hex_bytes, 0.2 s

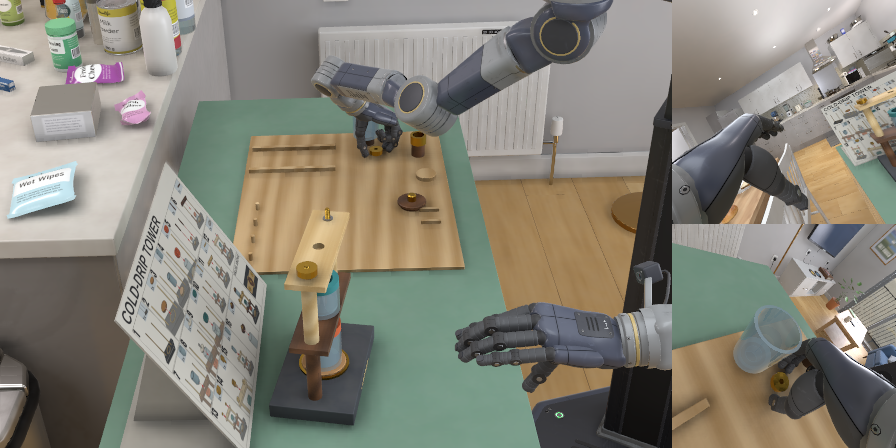R 58 989 1840, 0 100 0, 87 0 49, 41, tips 15 19 125, 23 75 125, 6 75 125, -10 40 66, -21 39 60. L 166 724 818, -71 69 12, 70 71 9, 96, tips 15 12 123, 21 -106 124, 4 -106 125, -13 -107 122, -28 -104 102. Base. Camera 1013, -2 54 84, 100 3 0

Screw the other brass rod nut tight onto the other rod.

80A7F7800800800800AB480180C8008007F18008007E8800800800800800800800800800800800800800000800800800800800800800800800800800800800800800800800800
